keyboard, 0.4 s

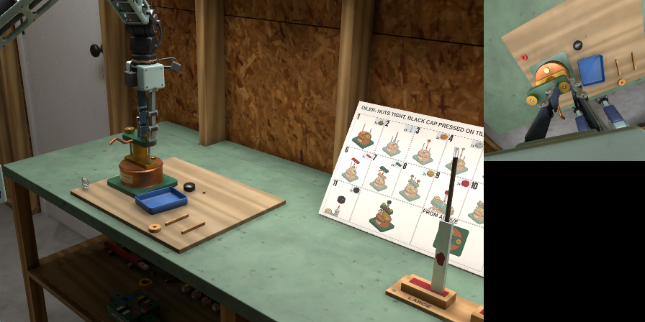R -247 475 1448, -1 100 -1, 59 0 -81, 25. Base. Camera 650, 0 36 93, 100 0 0

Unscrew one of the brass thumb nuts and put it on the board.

> q18 x25
